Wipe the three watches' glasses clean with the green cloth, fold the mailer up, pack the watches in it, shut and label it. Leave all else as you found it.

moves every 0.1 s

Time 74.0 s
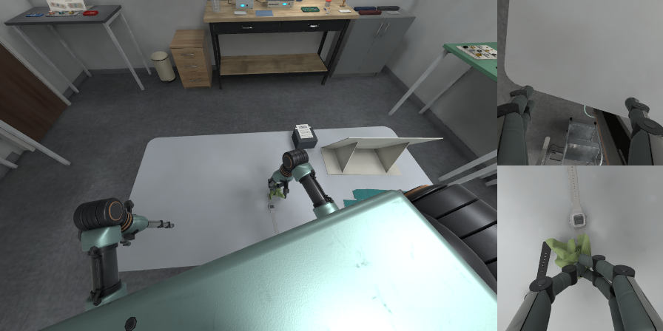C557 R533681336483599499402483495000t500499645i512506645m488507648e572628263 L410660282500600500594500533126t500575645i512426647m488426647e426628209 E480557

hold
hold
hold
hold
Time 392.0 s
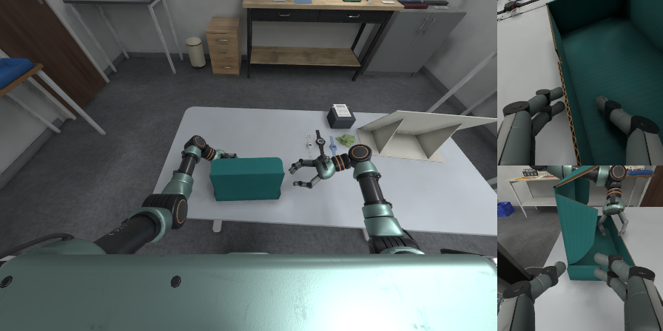C556 R548648332412547493492500600040t500471645i512528647m488528647e592620257 L485679362568573497472522407044t500531645i512469647m488470647e442614287 E500557

R496500514502498499500t500504500i500496500m500496500
R494501525505495498500t500504499i500497499m500497499
R492502524509492496500t500515496i500489497m500489497
R493505512511489494500t500504499i500497499m500497499
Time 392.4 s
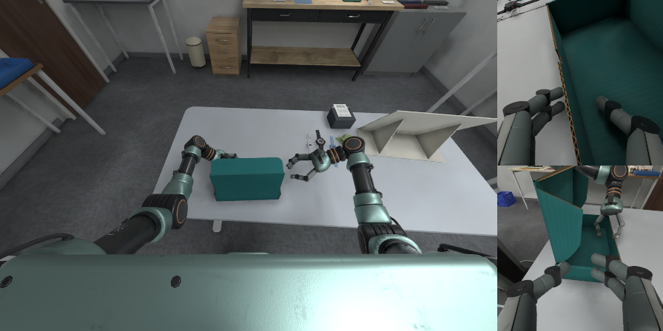C556 R546649339415551490483492598024t500480643i512521645m488521645e588619266 L485679362568573497472522407045t500532645i512469647m488470647e443614287 E500557

R494506505513488493500t500510497i500491498m500492498
R495506504514488493500t500494502i500503502m500504502
R495506504514488494500
R494506505513487494500
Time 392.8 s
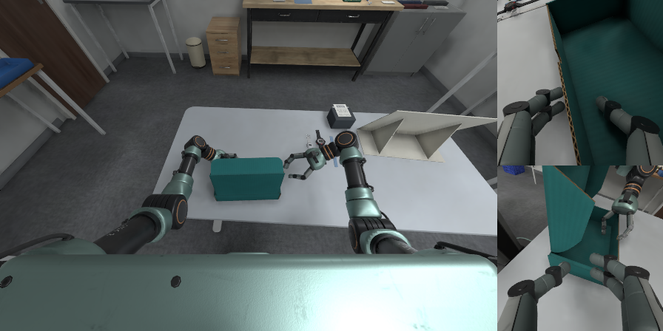C556 R544652341422561486465476591029t500477645i512522646m488523646e583620270 L485679362568573497472522407044t500531645i512469647m488470647e443614287 E500557

R495505505512487493500
R494505505513487493500
R495505505513487493500
R495505505513487494500
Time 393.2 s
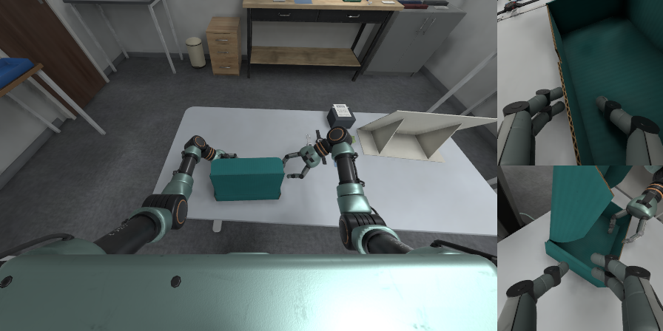C556 R542654343431571484447465577031t500475645i512523647m488524647e577620273 L485679362568573497472522407044t500531645i512469647m488470647e443614287 E500557

R495504505512487494500
R495504504512487493500
R496504505512487493500 Lt500505502
R496504505512487493500
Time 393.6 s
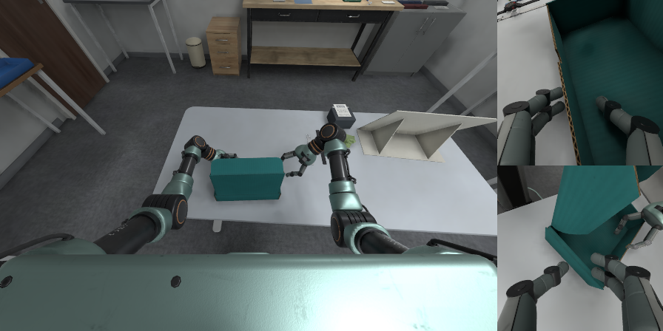C556 R541656345441579485430459559031t500475645i512523647m488524647e572620275 L485679362568573497472522407044t500531645i512469647m488470647e443614287 E500557

R495504505512487494500
R496503505512486494500
R496503505512486494500
R496503505512487493500
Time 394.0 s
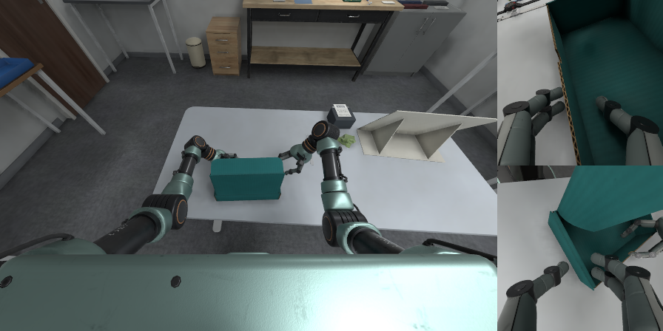C556 R539658347451586489417458537031t500475645i512523647m488524647e566620276 L485679362568573497472522407044t500531645i512469647m488470647e443614287 E500557

R496503505512487493500
R497502505512486493500
R497502505511486493500
R496503504510486493500
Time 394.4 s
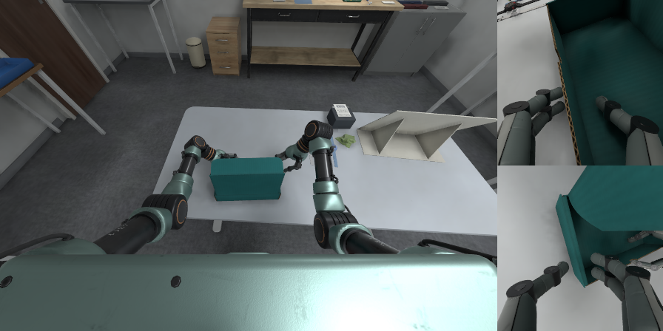C556 R538658349460592494409461516031t500475645i512523647m488524647e560621275 L485679362568573497472522407044t500531645i512469647m488470647e443614287 E500557

R496506504509488494500
R496511503508490495500
R496519502506494497500
R495527501
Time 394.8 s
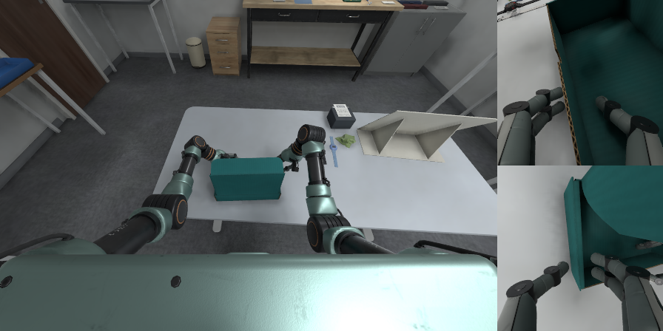C556 R536664350467595500406467498031t500475645i512523647m488524647e556622273 L485679362569573497472522407044t500531645i512469647m488470647e443614287 E500557

R495532500
R495530500t500503500i500495500m500495500 L503507498
R497519500500500500500t500504500 L502499498
R499508500t500504500i500495500m500495500 L501487498t500507502i500498500m500497500
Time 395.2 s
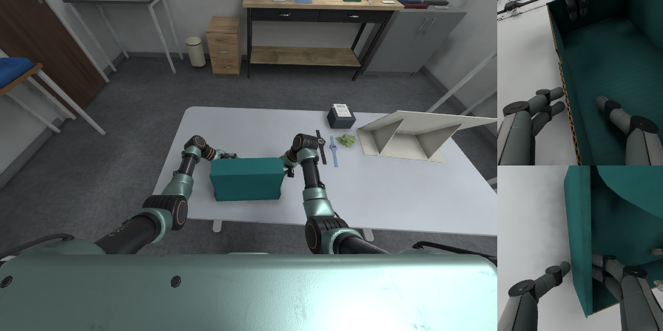C557 R534675350467595499405467498024t500478645i512520647m488520647e554622271 L485678361568573497472522407047t500533646i512469647m488470647e443614286 E500557

Rt500504501i500495500m500495500 L497471500t500508501
Rt500504500i500495500m500495500 L491457503t500502500i500498500
R499499498t500505500i500495500m500495500 L482455502t500497499
Rt500505500i500494500m500494500 L474459501
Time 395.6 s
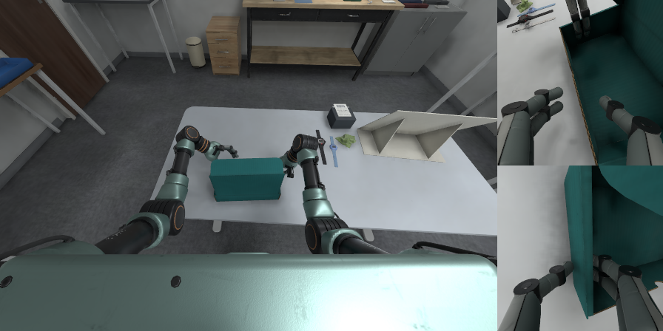C557 R534675350467595500405467498015t500482645i512515647m488515647e554623270 L481664362568573498473524407052t500537647i512468647m488468647e440617283 E500557

Rt500505500i500494500m500494500 L462470498t500497499
Rt500505500i500494500m500494500 L455482495
R500500499t500501500i500497500m500494500 L450488492
Rt500512495i500490496m500491496 L449489491
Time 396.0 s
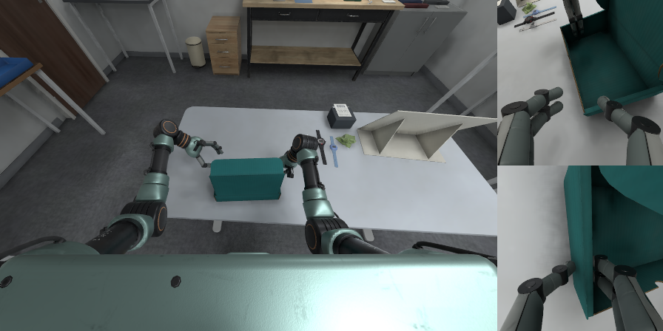C557 R534675350467595500405467498008t500485646i512510648m488510648e554623270 L462654360568573498473524407049t500534646i512467647m488468647e429616282 E500557

R500501499t500524487i500481490m500482490 L450490490
R500501499t500533479i500475485m500475485 L450490490
Ri500476486m500476486 L451490491
R500500499500501500500i500475486m500475486 L454490492
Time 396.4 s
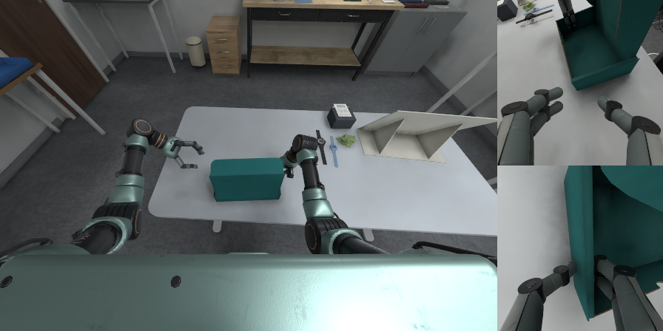C557 R534675350468595500405468498003t500488644i512509646m488509646e554623270 L444651357569573498473524407049t500534646i512467647m488468647e414614279 E500557

R503500500500507500500t500530481 L470493494
R505500502500513500500 L489497497
R508500503500516500500
R508500503500516501500
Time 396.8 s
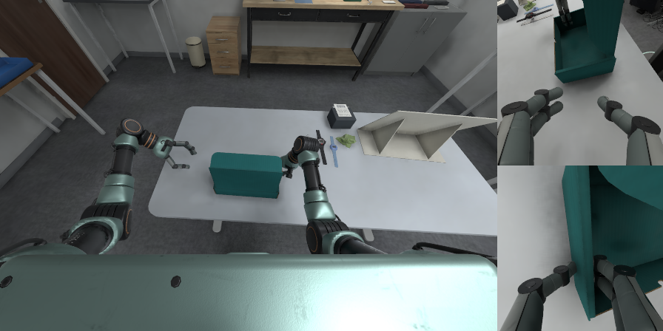C557 R536675351468595504406468512003t500488644i512508646m488509646e555623269 L436650356569573498473524407049t500534646i512467647m488468647e409612278 E500557

R508500503500517500500
R507500502500517500500
R506500503500517500500
R507500502500517500500
